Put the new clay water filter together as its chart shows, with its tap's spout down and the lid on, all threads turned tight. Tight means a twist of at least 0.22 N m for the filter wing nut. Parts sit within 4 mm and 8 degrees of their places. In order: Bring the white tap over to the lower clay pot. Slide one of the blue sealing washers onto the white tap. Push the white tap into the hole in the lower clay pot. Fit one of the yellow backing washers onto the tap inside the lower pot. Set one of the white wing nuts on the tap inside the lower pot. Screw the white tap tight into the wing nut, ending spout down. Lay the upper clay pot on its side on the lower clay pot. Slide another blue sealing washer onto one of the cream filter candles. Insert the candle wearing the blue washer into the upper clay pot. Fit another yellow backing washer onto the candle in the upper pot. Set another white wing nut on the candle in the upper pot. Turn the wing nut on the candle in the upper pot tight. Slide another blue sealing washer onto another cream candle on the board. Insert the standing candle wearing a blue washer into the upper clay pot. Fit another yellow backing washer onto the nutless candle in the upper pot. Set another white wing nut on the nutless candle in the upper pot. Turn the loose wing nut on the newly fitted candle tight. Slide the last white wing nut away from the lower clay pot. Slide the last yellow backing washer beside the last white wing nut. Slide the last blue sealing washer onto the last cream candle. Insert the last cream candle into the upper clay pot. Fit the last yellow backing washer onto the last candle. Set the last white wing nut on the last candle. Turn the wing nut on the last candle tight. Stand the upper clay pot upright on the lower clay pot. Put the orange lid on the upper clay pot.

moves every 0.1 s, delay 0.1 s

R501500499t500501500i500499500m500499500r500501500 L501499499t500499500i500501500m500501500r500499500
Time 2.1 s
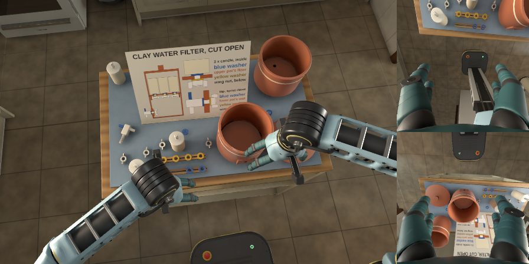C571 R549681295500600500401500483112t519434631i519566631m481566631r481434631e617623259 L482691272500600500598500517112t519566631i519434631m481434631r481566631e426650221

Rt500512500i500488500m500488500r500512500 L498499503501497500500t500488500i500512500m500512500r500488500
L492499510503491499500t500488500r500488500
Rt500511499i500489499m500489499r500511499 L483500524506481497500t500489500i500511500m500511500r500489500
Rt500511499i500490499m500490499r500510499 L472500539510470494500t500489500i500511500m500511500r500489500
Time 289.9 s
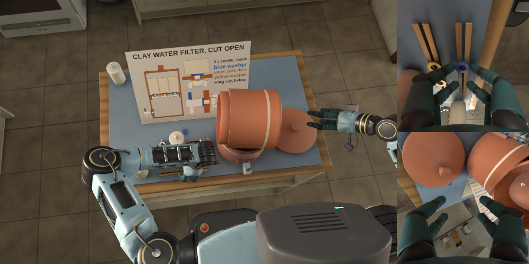C571 R600731340438567541421447468058t519463631i519537631m481537631r481463631e656704244 L489772305469595497510500400025t518519631i519478631m481485631r481514631e440685288

Lm500504500r500496500
Lt500501500m500504500r500496500
Lm500504500r500496500
Lm500504500r500496500
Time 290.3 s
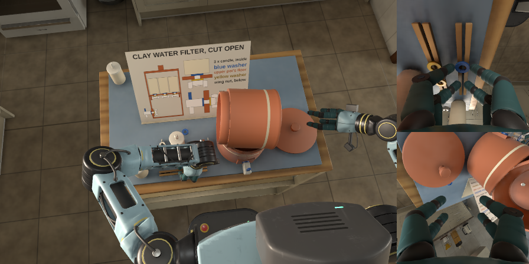C571 R600731340438567541421447468058t519463631i519537631m481537631r481463631e656704244 L489772305469595497510500400026t518520631i519478631m481490631r481509631e440685288

Lm500504500r500496500
Lm500504500r500496500
Lt500497500i500506499m500505498r500495498
Lt500494499i500510498m500508496r500492496
Lm500508496r500492496
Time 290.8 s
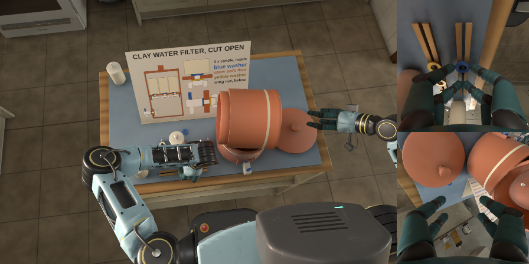C571 R600731340438567541421447468058t519463631i519537631m481537631r481463631e656704244 L489772305469595497510500400025t518520631i519479631m481493631r481506631e440685288

L499499499t500494498i500508498m500508496r500492496
L499497499
L499492499m500508496
L499486500500501500500
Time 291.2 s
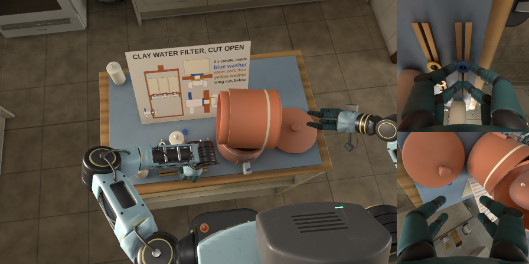C571 R600731340438567541421447468058t519463631i519537631m481537631r481463631e656704244 L489772305469595497510500400022t518518630i519481631m481494631r481505631e440685287

L499474501500505499500
L498462504500510499500e490477499
L497447507500517499500e486468497
L495438510500523499500t500494498i500510496m500510495r500490495e484462494
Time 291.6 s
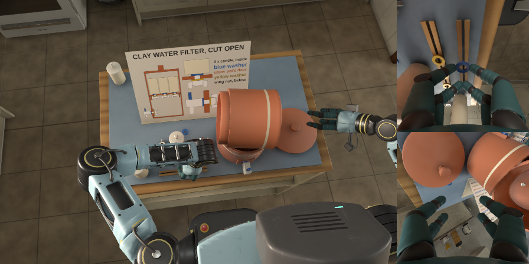C571 R600731340438567541421447468058t519463631i519537631m481537631r481463631e656704244 L488765305470595498506500400021t518518630i519481631m481494631r481505631e438682287

L494432513500527499500t500493498i500512496m500512494r500488494
L492433516500529500500t500491497i500514495m500514493r500486493
L489442524500530500500t500490497i500516494m500516492r500485492
L486455534500530501500t500489496i500518493m500517491r500483491
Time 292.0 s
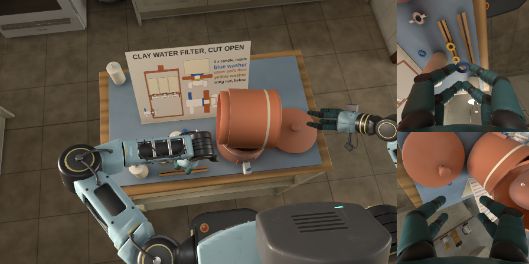C571 R600731340438567541421447468058t519463631i519537631m481537631r481463631e656704244 L487745309472596507479501402020t518518630i519481630m481494630r481505630e432670284

R499499499 L482473544500529502500m500518490r500482490
L480488551500527502500
L482501545500522502500i500519492
L486509535501516502500
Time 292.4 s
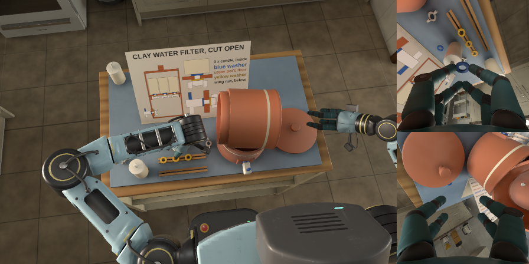C571 R600731340438567541421447468058t519463631i519537631m481537631r481463631e656704244 L482734322475596515449500414020t518517630i519481630m481494630r481505630e429664281

L491512520
L496512509
L498508503501502500500
Lt500493498i500513496m500512494r500488494
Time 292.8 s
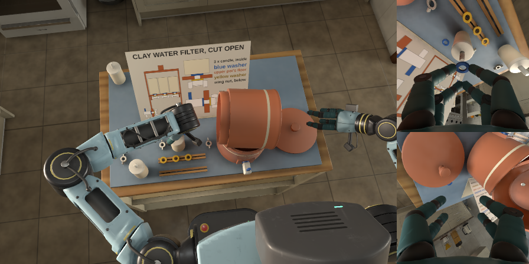C571 R600731340438567541421447468058t519463631i519537631m481537631r481463631e656704244 L479737332476595519437499422019t518517630i519482630m481494630r481505630e430665281

Lt500497500i500508498m500508497r500492497
hold
L500500498t500496499
hold
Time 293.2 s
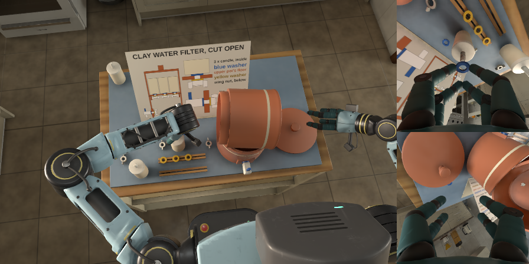C571 R600731340438567541421447468058t519463631i519537631m481537631r481463631e656704244 L479738332476595519437500423021t518519631i519481631m481494631r481505631e430666281

hold
L500500499
L500501499
Le501497501
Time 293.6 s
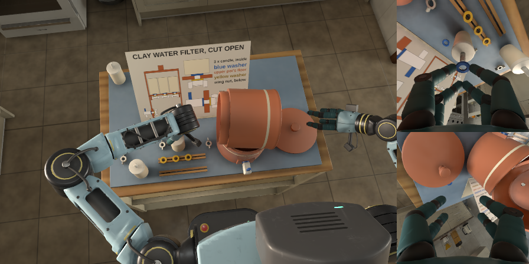C571 R600731340438567541421447468058t519463631i519537631m481537631r481463631e656704244 L479738332476595520437500423021t518518631i519481631m481494631r481505631e429666281

L500502498
L501503498
L501507498
L500511499
